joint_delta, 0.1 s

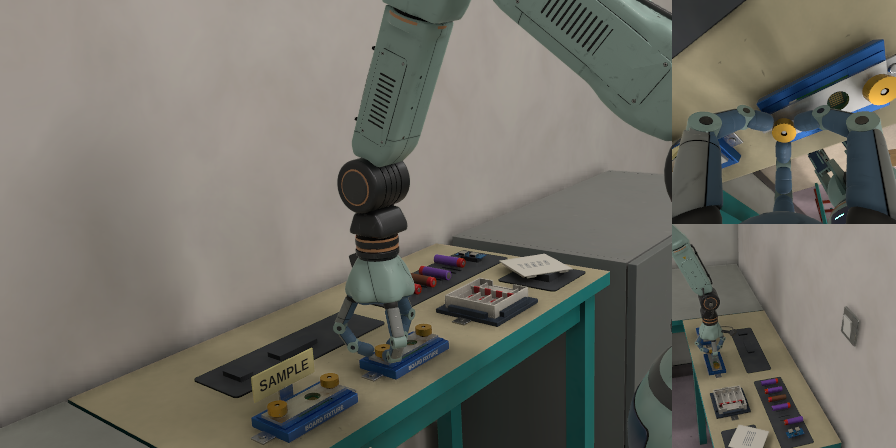R joints 17 34 115 7 23 147, 405 -128 22, 1 0 -100, -98 -18 -1, 25, tips 0 -21 132, 18 10 132, -18 10 132. Torso joints 276. Base. Camera 53 842 485, 38 -89 -25, -93 -37 -8

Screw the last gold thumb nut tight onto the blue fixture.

R500500500498500238501t500500500i501500500m499501500
